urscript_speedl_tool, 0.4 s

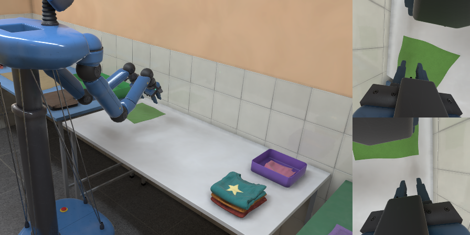R -82 787 2055, 28 86 42, 56 -50 66, 29. L -176 788 2138, 38 87 32, -57 50 -65, 29. Base. Camera 953, 2 40 91, 100 -5 0

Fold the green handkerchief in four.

speedl(in_tool([0.000, 0.000, 0.000, 0.00, 0.00, 0.00]), a=5) # right
rq_move(177) # right
speedl(in_tool([0.000, 0.000, 0.000, 0.00, 0.00, 0.00]), a=5) # left
rq_move(175) # left
set_base([0.003, 0.059, 0.004])
